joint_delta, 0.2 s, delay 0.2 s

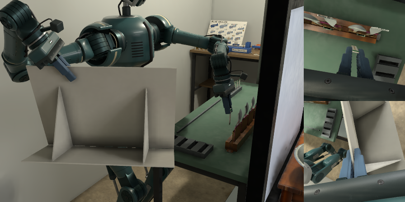R joints 118 108 -76 87 -64 115 -30, 259 -557 392, 37 46 -81, 47 -84 -26, 3. L joints 80 18 -88 88 66 -83 71, 522 29 142, 27 0 -96, -1 -100 0, 11. Torso joints 410. Base. Camera 915 -1136 623, -52 78 -34, 84 55 -1

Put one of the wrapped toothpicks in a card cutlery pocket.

R501501500499503499499497 L501463504443499507479498 B500500500
